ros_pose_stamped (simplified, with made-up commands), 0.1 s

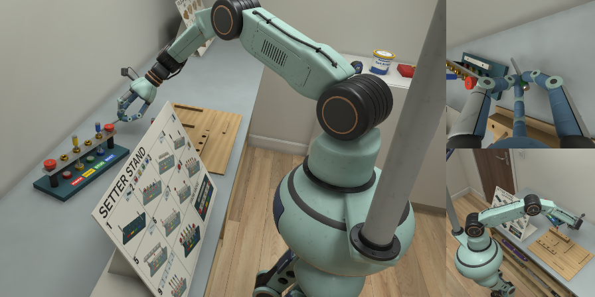R 642 -275 70, 53 44 -73, -38 -64 -66, 7, tips 0 -8 143, 12 4 145, -12 4 145. Base. Camera 172 728 688, 10 -83 -56, -98 -18 10
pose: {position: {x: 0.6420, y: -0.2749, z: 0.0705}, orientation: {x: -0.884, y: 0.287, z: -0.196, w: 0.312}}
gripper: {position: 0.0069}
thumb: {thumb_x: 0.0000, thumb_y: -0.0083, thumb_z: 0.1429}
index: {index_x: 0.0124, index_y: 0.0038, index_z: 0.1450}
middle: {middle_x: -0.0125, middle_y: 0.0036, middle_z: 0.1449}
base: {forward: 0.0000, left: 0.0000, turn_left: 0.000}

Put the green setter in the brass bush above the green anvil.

pose: {position: {x: 0.6492, y: -0.2557, z: 0.0886}, orientation: {x: -0.913, y: 0.251, z: -0.200, w: 0.252}}
gripper: {position: 0.0000}
thumb: {thumb_x: 0.0000, thumb_y: -0.0078, thumb_z: 0.1426}
index: {index_x: 0.0025, index_y: 0.0013, index_z: 0.1402}
middle: {middle_x: -0.0028, middle_y: 0.0021, middle_z: 0.1407}
